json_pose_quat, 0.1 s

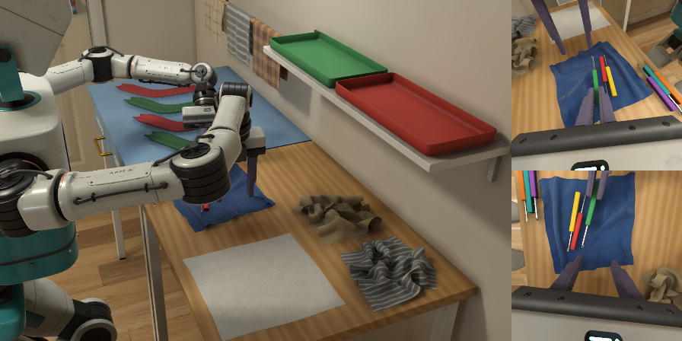R 499 -66 835, 3 14 -99, 99 -13 1, 65. L 496 85 821, -18 -69 -70, -97 25 0, 10. Base. Camera 96 -1138 1554, 34 80 -50, 92 -39 0
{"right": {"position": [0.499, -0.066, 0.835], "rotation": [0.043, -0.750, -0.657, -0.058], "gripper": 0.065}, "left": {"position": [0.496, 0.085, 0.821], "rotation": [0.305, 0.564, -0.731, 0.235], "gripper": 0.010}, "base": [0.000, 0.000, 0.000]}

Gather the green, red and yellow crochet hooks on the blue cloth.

{"right": {"position": [0.497, -0.078, 0.839], "rotation": [0.060, -0.757, -0.646, -0.074], "gripper": 0.060}, "left": {"position": [0.493, 0.079, 0.815], "rotation": [0.308, 0.555, -0.738, 0.231], "gripper": 0.005}}
